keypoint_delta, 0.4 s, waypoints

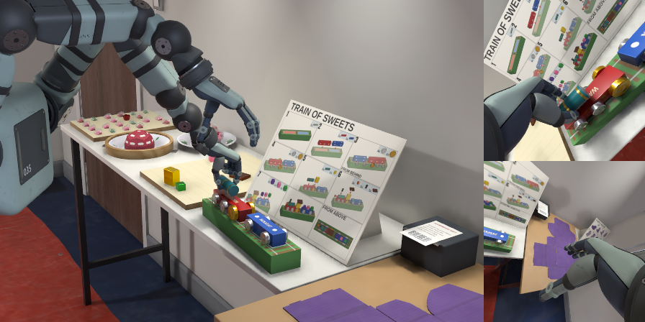R -25 357 1162, 0 100 0, 99 0 -13, 81, tips 13 -10 103, 18 89 104, 3 90 105, -11 90 102. L -31 582 1510, -1 100 0, -90 0 -44, 14, tips 13 -21 104, 12 -56 105, 5 -38 53, -8 -36 47. Base. Camera 685, 0 33 95, 100 -1 0

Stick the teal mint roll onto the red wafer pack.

R500500501500500500500500500 L502510501512500505488500493t500491498i501510498m500500500r500500500 B500500500
